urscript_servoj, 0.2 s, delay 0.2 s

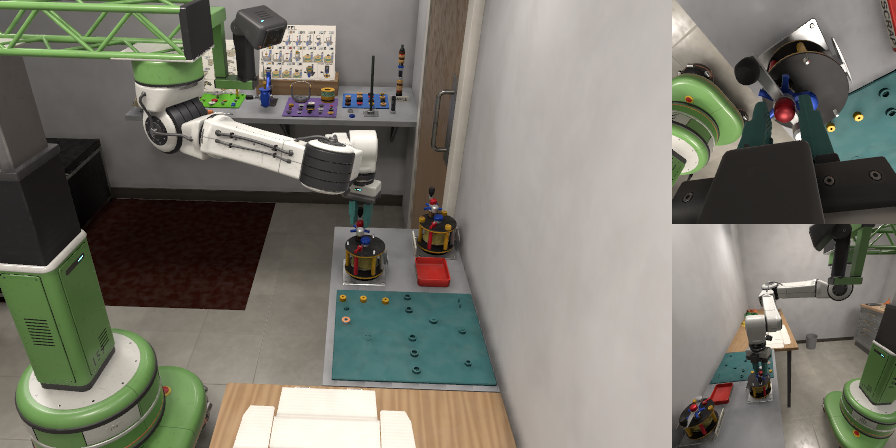R joints 26 88 -108 123 78 -76 27, 734 195 159, 0 0 -100, 95 -32 0, 30. Torso joints 494. Base. Camera 784 -1064 897, -8 86 -51, 99 10 1
servoj([0.4617, 1.5342, -1.8829, 2.1427, 1.3665, -1.3316, 0.4695])
rq_move(175)
set_torso([0.494])
set_base([0.000, 0.000, 0.0000])

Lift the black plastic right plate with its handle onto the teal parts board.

servoj([0.4611, 1.5270, -1.8906, 2.1377, 1.3569, -1.3289, 0.4662])
set_base([0.000, 0.000, 0.0001])
